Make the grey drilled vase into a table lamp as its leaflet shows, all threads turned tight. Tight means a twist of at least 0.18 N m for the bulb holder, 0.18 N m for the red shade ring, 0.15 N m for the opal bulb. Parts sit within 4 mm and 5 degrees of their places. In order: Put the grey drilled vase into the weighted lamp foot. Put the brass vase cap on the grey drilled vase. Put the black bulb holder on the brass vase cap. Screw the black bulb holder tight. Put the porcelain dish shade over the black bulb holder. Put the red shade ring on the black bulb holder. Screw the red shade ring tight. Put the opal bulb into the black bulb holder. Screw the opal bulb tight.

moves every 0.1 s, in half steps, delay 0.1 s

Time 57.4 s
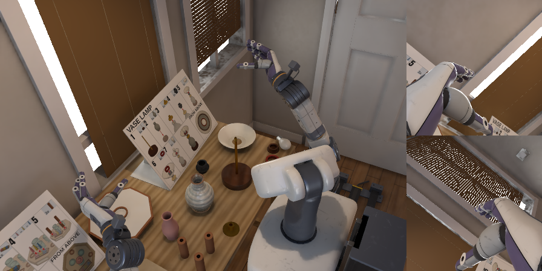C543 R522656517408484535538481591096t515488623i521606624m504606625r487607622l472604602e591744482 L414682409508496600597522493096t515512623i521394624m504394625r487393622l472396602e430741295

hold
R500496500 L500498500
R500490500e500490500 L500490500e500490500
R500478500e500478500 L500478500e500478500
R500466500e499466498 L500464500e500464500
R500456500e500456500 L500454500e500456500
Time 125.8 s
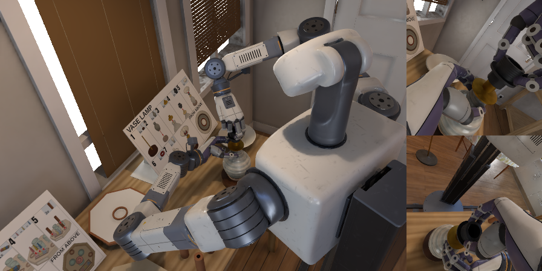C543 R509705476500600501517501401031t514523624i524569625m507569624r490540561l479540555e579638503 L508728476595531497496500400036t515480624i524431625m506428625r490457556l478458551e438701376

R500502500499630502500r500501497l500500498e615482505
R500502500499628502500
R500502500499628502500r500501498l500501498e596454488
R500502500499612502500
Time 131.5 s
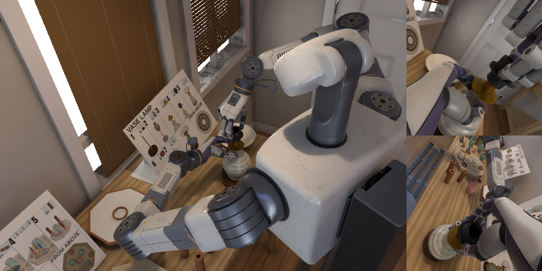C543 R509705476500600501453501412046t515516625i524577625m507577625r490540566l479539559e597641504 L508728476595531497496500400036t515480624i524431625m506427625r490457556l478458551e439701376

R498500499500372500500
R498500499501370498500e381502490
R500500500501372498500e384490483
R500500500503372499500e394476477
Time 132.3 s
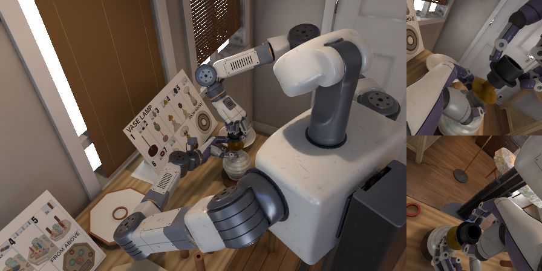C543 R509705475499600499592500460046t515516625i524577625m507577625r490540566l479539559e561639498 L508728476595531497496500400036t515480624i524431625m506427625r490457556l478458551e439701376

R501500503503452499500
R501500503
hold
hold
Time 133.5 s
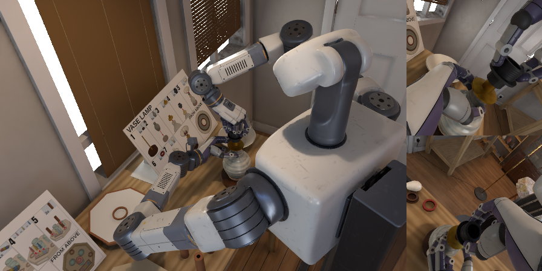C543 R509705476500600501584501446032t514523624i524570625m506570624r490540563l479539557e562638499 L507728476595531497496500400035t515479624i524430626m506427626r490457556l478458551e439701376

R503500499499628502500t503523494i499489498m500490497r500500497l501501498e583504526
R503502499499630502500l501501498
R503502499499630502500r500500497l500500498e606492519
R501502498499630502500l500500498
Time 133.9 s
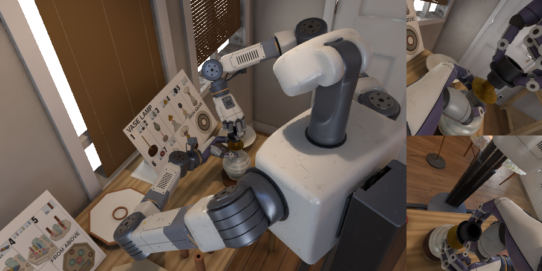C543 R509705476500600502517502401031t514523624i524569625m506569624r490540560l479540554e579638503 L508728476595531497496500400035t515479624i524431625m506427626r490457556l478458551e439701376

R501502498499630502500t504524493r500501497l500500498
R501502498499630502500e612474497
R501502498499628502500r500501498l500501498 Lt504474492
R501502498499610502500e566442482
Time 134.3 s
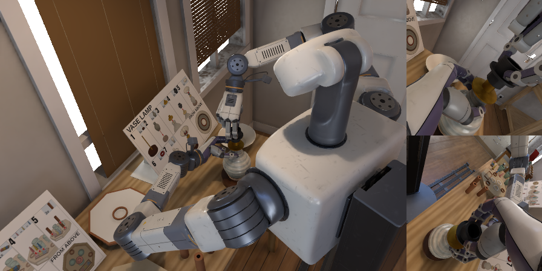C543 R509705476501600502447502415031t514523624i524569625m506569624r490541558l479540552e598633503 L508728476595531497496500400035t515479624i524431625m506427625r490457556l478458551e439701376

R499502497499594502500
R499502497501582503500r499501499l500501499
R499502497501568503500e485400466
R497502496499552502500
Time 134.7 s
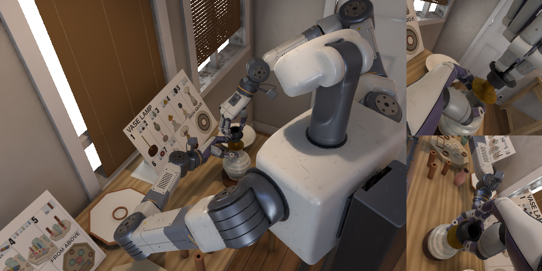C543 R509705476500600502406501465031t514523624i524569625m506569624r490542556l478541551e602619498 L508728476595531497496500400035t515480624i524431625m506427625r490457556l478458551e439701376

R499502497500540500500r500502499
R499502497500536500500e460432468
R499502497500534500500
R499502497500534500500
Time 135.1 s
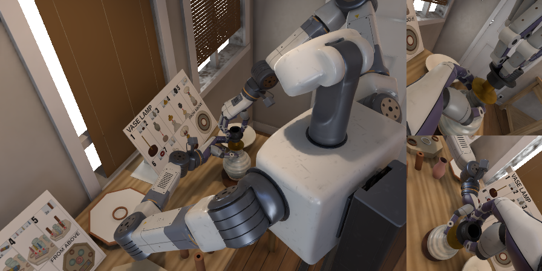C543 R509705476500600501401500489031t513523624i524569625m506569624r490543555l478542550e595606493 L508728476595531497496500400035t515480624i524431625m506427625r490457556l478458551e439701376

R499502497500534500500e526550524
R499502497500544500500e532580535
R499504497500568500500e524602542
R498502499500592500500
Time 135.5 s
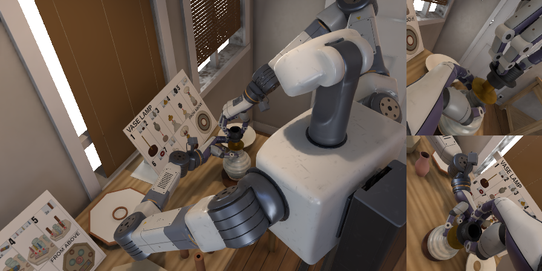C543 R509705476501600501402501518031t513523624i524569625m506569624r490543555l478542550e601618498 L508728476595531497496500400035t515480624i524431625m506427625r490457556l478458551e439701376

R497502501501612503500
R497502501502624501500
R497502501502628501500e373508498
R497502501500630500500
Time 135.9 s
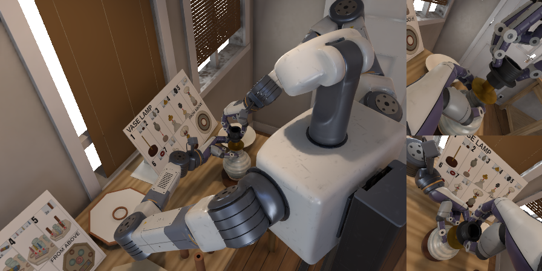C543 R509705476500600500441500581031t514523624i524569625m506569624r490543555l478542550e586625501 L508728476595531497496500400035t515479624i524431625m506427625r490457556l478458551e439701376

R497502501502630501500e367496477
R499502502503630499500t505524493i498490497e379498472
R499502502503630499500
R500502500501622498500e419502471
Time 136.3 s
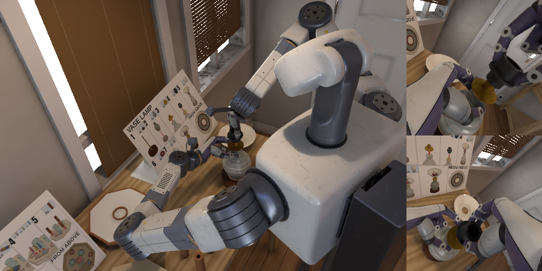C543 R509705476500600500509500600031t514523624i524569625m506569624r490543555l478542550e565625497 L508728476595531497496500400035t515479624i524430625m506427626r490457556l478458551e439701376

R499502502501588498500e444488474
R501500503501544498500
hold
R501502503
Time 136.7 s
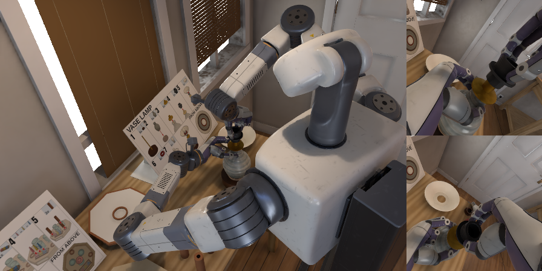C543 R509705476500600500555500583031t515523624i523570625m506569624r490543555l478542550e558624493 L508728476595531497496500400035t514479624i524430626m506427626r490457556l478458551e439701376

hold
hold
R499502502500494500500t502513497i499494499m500495499
R500502504500488500500t500501500i500499500m500499500
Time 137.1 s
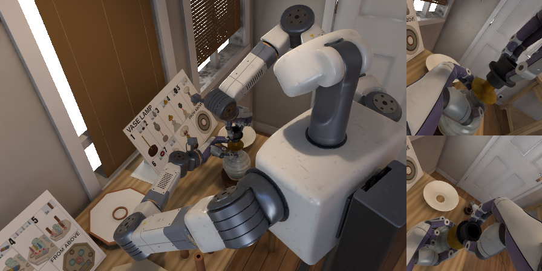C543 R509705476500600500554500584031t515523624i523570625m506569624r490543555l478542550e558624493 L508728476595531497496500400035t515479624i524430626m506427626r490457556l478458551e439701376

R501502503500482500500t500498500i500502500m500502500
R499502502500474500500t500496500i500504500m500504500
R499502502500442500500t500495500i500507500m500507500r500499502l500499501
R499500502500404500500t500495500i500505500r500498504l501498505e552480511
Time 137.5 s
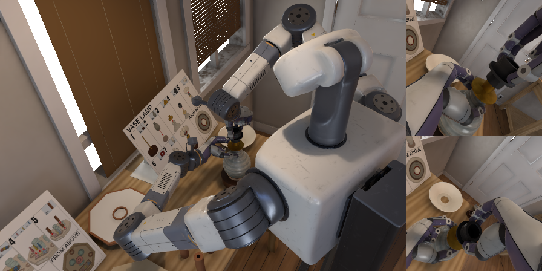C543 R509706476500600500530500595042t515518624i523576625m506575625r490543557l478541551e560623494 L508728476595531497496500400035t515479624i524430626m506427626r490457556l478458551e439701376

R502498501500378500500t500497500r500496505l500499504
R500498500500372500500r500498506l501499506e603480522
R498498499500372500500m500501500r500500504
R498500499500372500500r500501503l501499504e628498518
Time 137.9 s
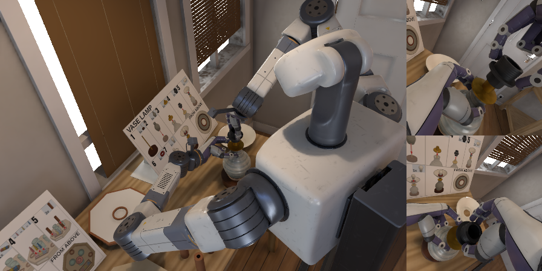C543 R509705476501600500460500592046t515516624i523577625m506577625r490540563l479539557e577619498 L508728476595531497496500400035t515479624i524431626m506427626r490457556l478458551e438701376

R499498497500372500500t500501500r500500502l500500502 Lt504474493
R501498498499374502500r500500502e617496500
R501498498499384502500r500500502l500500501
R500498500497398501500
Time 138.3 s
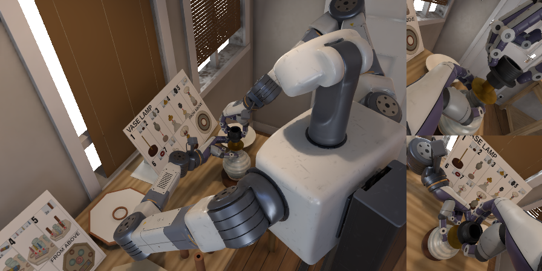C543 R509705476501600501404501527045t515516624i523577625m506577625r490540566l478539559e598619499 L508728476595531497496500400035t515479624i524431626m506427626r490457556l478458551e438701376

R499500497497412501500e497432470
R496498500499432502500
R496496505501450503500m500501501e475452477
R496498505499462502500
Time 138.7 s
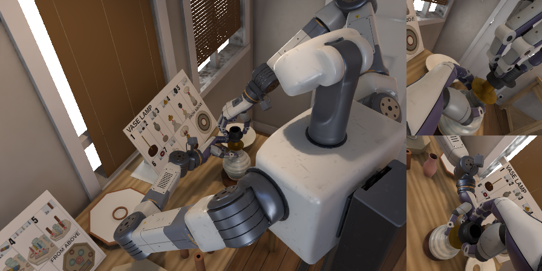C543 R508705476501600502401501485046t515516624i523577625m506578625r490540566l479539560e596607494 L507728476595531497496500400035t514479624i524430626m506427626r490457556l478458551e439701376

R498500504499462502500
R502502501498462499500e542590537
R503500499500460500500
R501500498500452500500e524598529
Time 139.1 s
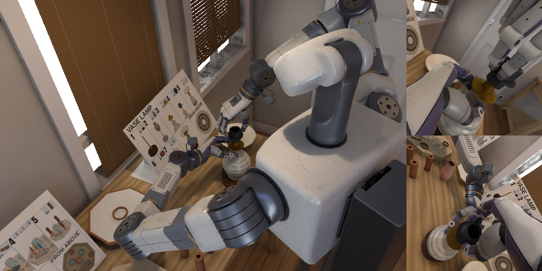C543 R508705476500600501407501464046t515516624i523577625m506578625r490540566l479539560e602621499 L508728476595531497496500400036t515480624i524431625m506427626r490457556l478458551e439701376

R499500497500430500500e506616529
R502500501500408500500
R503500504500390500500
R500498500500380500500
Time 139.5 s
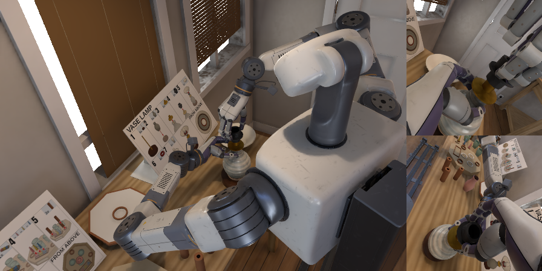C543 R509705476500600501438501422046t515516624i523577625m506578625r490540566l479539560e600639504 L508728476595531497496500400036t515480624i524431625m506427625r490457556l478458551e439701376

R497500496499372497500e394526505
R499500497499370497500
R500500500501370498500e383502489
R500500500501370498500e385490481
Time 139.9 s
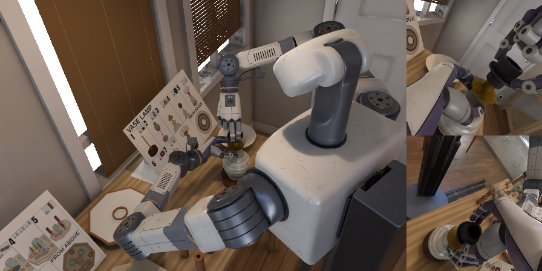C543 R509705476499600500526500403046t515516624i523577625m506578625r490540566l479539560e581644504 L508728476595531497496500400036t515480624i524431625m506427626r490457556l478458551e439701376

R500500500503372499500
R499500502504372497500e405482473
R499500502503372499500e417468470
R499500502504376497500e429456469
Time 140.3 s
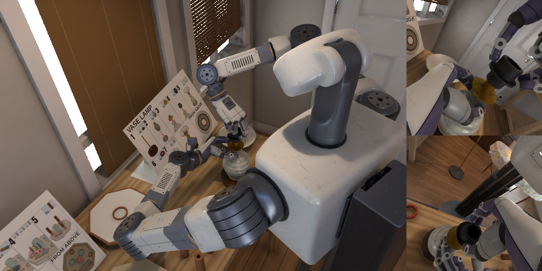C543 R509705476499600499583500444046t515516624i523577625m506578625r490540566l479539560e563641499 L508728476595531497496500400036t515480624i524431625m506427626r490457556l478458551e439701376

R499498502503412499500
hold
R500500504503490499500
hold
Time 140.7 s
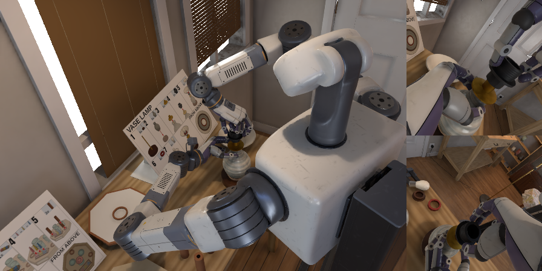C543 R509705476500600500598500480046t515516624i523577625m506578625r490540566l479539560e558637497 L508728476595531497496500400036t515480624i524431625m506427626r490457556l478458551e439701376

hold
hold
R500500500502506501500t500510500i500490500m500489500
R500500500500512500500t500512500i500489500m500488500
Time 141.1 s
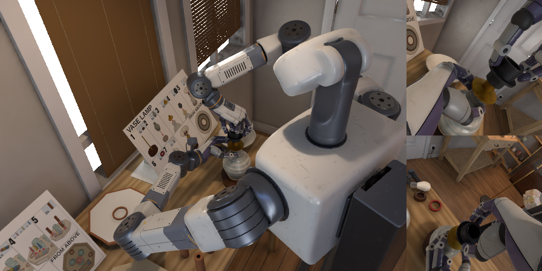C543 R509705476500600501598500480042t515518624i523575625m506575626r490540566l479539560e558637497 L508728476595531497496500400036t514479624i524431625m506427626r490457556l478458551e439701376

R500500500500518500500t500504500i500496500m500495500e508494502
R500500500500526500500t501507498m500499498r500500499l500500499
R500502500501560503500t502519495i499495498m500494496r500500497l501500497
R500502500499596502500t504530490i499488497m499488495e546510519
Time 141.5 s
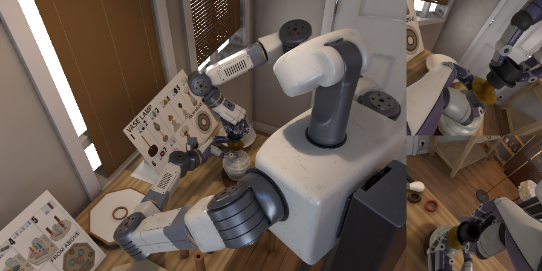C543 R508705476500600501592501461032t515523624i524571625m506570625r490540565l479539559e559637497 L508728476595531497496500400035t515479624i524430626m506427626r490457556l478458551e439701376

R503502499499620502500t503528491i498487497r500500497l501501497
R503500499499626502500t503529490i498485496m500486496r500500497l501500497e583504526
R503500499499628502500l500500498
R501502498499626502500m500487496r500500497l500500498e602494519
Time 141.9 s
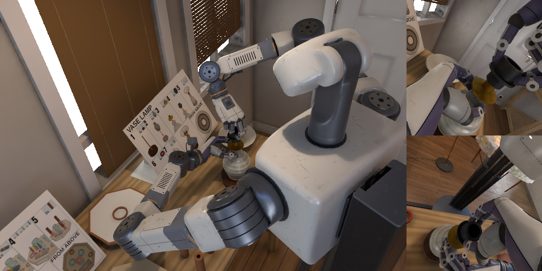C543 R509705476500600502538502407030t514524624i524570625m506569625r490540561l479539555e573638502 L508728476595531497496500400036t515479624i524431626m506427626r490457556l478458551e439701376

R501502498499628502500t504529490l500500498
R501502498499628502500r500501497l500501498e610482505
R501502498499628502500
R498502499499624502500e591460490
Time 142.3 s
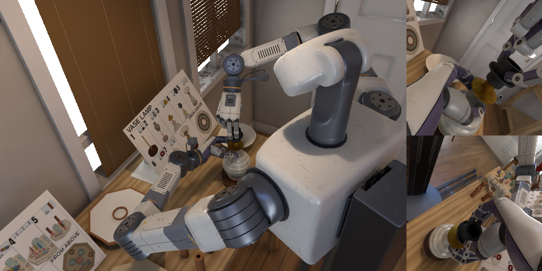C543 R509705476501600501449502414030t514524624i524570625m506569625r490541558l479540553e593635504 L508728476595531497496500400036t515480624i524431625m506427626r490457556l478458551e439701376

R498502499499610502500r500501498l500501499
R498502499501598503500e539428479
R498502499501586503500
R498502499501566503500t504530490r499501499l500501499e487404467
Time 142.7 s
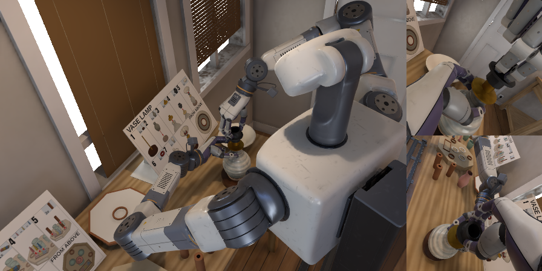C543 R509705476501600501411501455030t514524624i524569625m506569625r490542556l478541552e602623500 L508728476595531497496500400035t514479624i524431625m506427626r490457556l478458551e439701376

R496502498499550502500
R497502501500540500500e456412462
R498502499500536500500e458428467
R498502499500534500500e479464483
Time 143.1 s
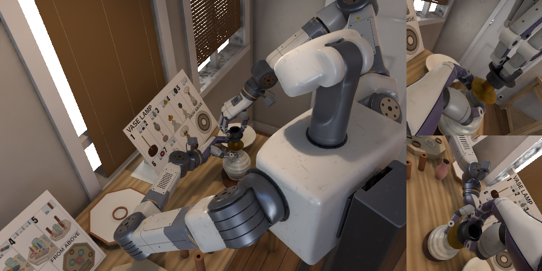C543 R509705476500600501401500486030t513524624i524569625m506569625r490543556l478542551e597608494 L508728476595531497496500400035t514479624i524431626m506427626r490457556l478458551e439701376

R498502499500534500500
R498502499501540498500t508530490r500501500e527556526
R497504501503560499500e537598544
R498502504502582501500e518604542
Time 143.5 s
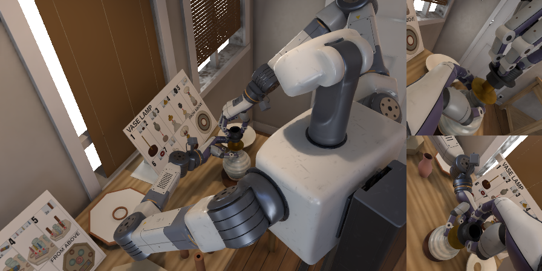C543 R509705476501600500400501509030t511524624i524569625m506569625r490543556l478542551e600614497 L508728476595531497496500400036t514480624i524431625m506427625r490457556l478458551e439701376

R498502504502604501500t510530490
R498502504502616501500
R498502504502610501500
R498502504502592501500e404500497
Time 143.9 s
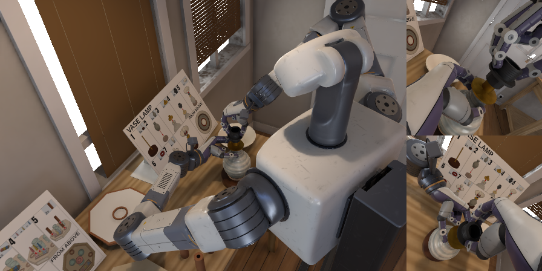C543 R509705476500600500428500570030t511524624i524569625m506569625r490543556l478542551e591624501 L508728476595531497496500400035t514479624i524430626m506427626r490457556l478458551e439701376

R500502504503574499500t512530489i497486496
R501502503503568499500
R501502503503566499500
R501502503501566498500
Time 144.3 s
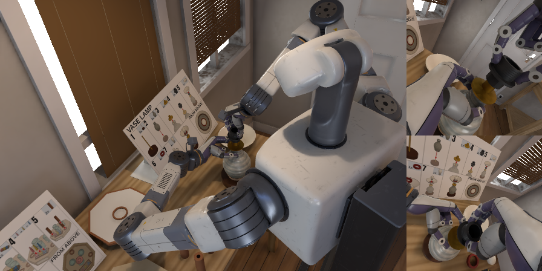C543 R509705476499600501471499596030t510525623i524569625m506569625r490543556l478542551e577624500 L508728476595531496496500400036t514479624i524430626m506427626r490457556l478458551e439701376

R501502503501554498500t514530490e447504491
R499500502501532498500
Rt517530490
hold
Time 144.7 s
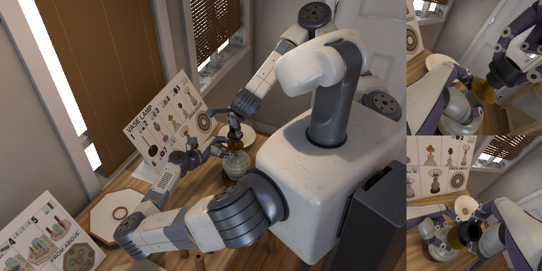C543 R509705476500600501488499599029t509525623i524569625m506569625r490543556l478542551e571625498 L508728476595531496496500400036t514479624i524431626m506427626r490457556l478458551e439701376

Rt518530489
Rt513523493i497489497m499490497
Rt505508499i499496499m500497499
R498498504t500499500i500501500m500501500
R498496504t500497500i500503500m501504500
Rt501495500i500505500m500505500
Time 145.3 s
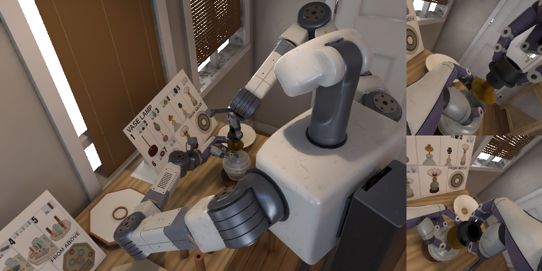C543 R509705476500600501489499599033t508522623i524571625m506571625r490543556l478542551e571625498 L508728476595531496496500400036t514479624i524431626m506427626r490457556l478458551e439701376

R499492502t505492500i500508500m500507500r500498504l501498503
R500486500t507493500i500505500r500499503l500499503
R502478505500502500500t505497500r500498507l500499504
R506470511497504501500t503500501r500500504l500499502
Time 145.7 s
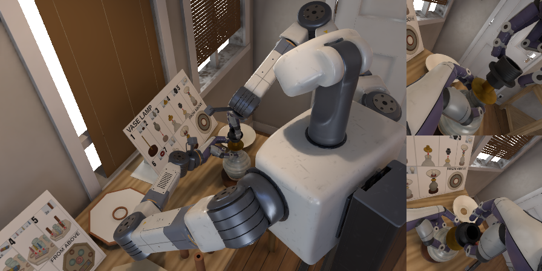C543 R509703477500600501490499599048t514515623i524577625m506577625r490542560l478541554e572623498 L508728476595531496496500400036t514479624i524430626m506427626r490457556l478458551e439701376

R514464531494510499500r500500504l501498504
R523464550489516499500t501501501r500500502
R533470575485524499500t500501500r500500502l501500504e580494509
R541478592482530500500l500500502
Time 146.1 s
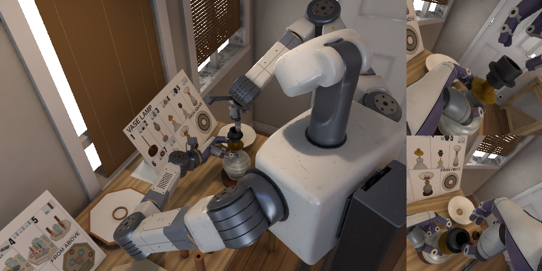C543 R512697483500600496497504600047t515516624i524577625m506578625r490541564l479539558e582622500 L508728476595531496496500400036t514479624i524431626m506427626r490457556l478458551e439701376

R550486605479534501500r500499501
R554492611479536503500r500499501
R552500611478536505500
R548506604480536506500r500500501e564524501
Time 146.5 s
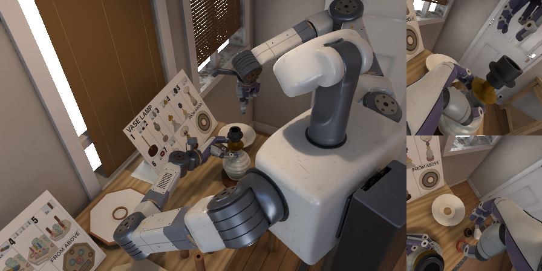C543 R522694504496598481521519596046t515516624i524577625m506578625r490540565l478539559e599626501 L508728476595531496496500400036t514479624i524431626m506427626r490457556l478458551e439701376

R544518598479536508500e548526501
R543528591479536508500e539526501
R541542581481536509500e532532502
R538552575481538511500e523532502
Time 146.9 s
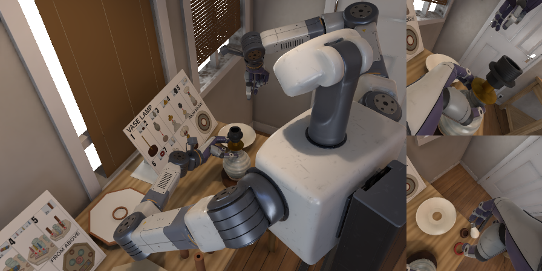C543 R529699521485594470541534585046t515516624i524577625m506578625r490540566l478539559e608631501 L508728476595531496496500400036t514479624i524431626m506427626r490457556l478458551e439701376

R535562567481538511500e521538503
R531572561481538513500e514540504
R529584551482536514500
R524594542484536515500 Lt506474493
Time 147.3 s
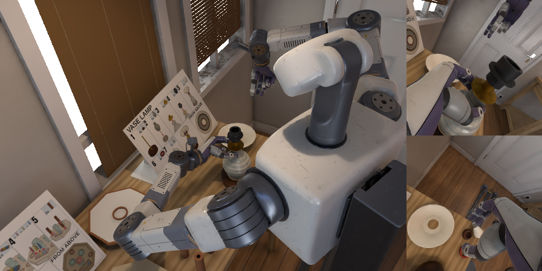C543 R535712533469588463557548567046t515516624i524577625m506578625r490540566l478539559e610638502 L508728476595531496496500400036t514479624i524431626m506427626r490457556l478458551e439701376

R521606534485536517500
R518614528487538518500
R514616522488536516500
R508610517491532515500e496552500
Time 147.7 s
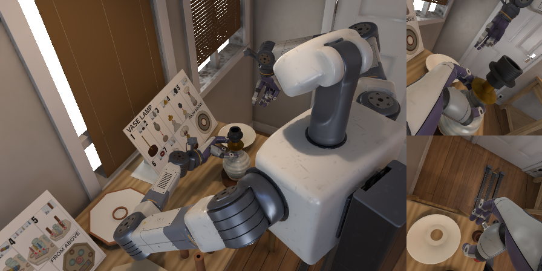C543 R537730538454581464564559550046t515516624i524577625m506578625r490540566l478539559e611650503 L508728476595531496496500400036t515480624i524431626m506427626r490457556l478458551e439701376

R500596509491524514500e486544502
R496580505495520511500
R492552498
R493530497501506503500
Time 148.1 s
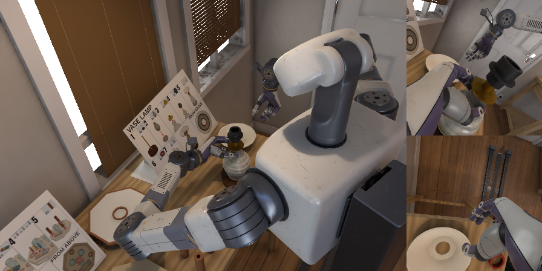C543 R537748540442575468566566536046t515516624i524577625m506578625r490540566l478539559e609657503 L508728476595531496496500400036t515480624i524431626m506427626r490457556l478458551e439701376

R495512497
hold
hold
hold
